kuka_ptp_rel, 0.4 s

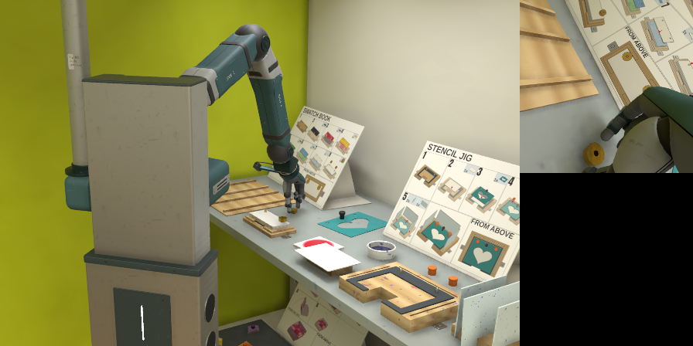R joints 17 57 104 -17 0, 611 -153 19, 0 0 -100, 96 -29 0, 23, tips 15 21 124, 15 74 126, 6 43 74. Torso joints 696. Base. Camera -1297 -591 683, 92 27 -27, 28 -96 0

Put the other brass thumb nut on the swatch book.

PTP_REL {A1 0.00, A2 1.09, A3 -0.62, A4 -0.46, A5 0.01}
GRIP(21.3)
SET_thumb({thumb_x 0.3, thumb_y 2.2, thumb_z 0.0})
SET_index({index_x 0.0, index_y -3.6, index_z 0.1})
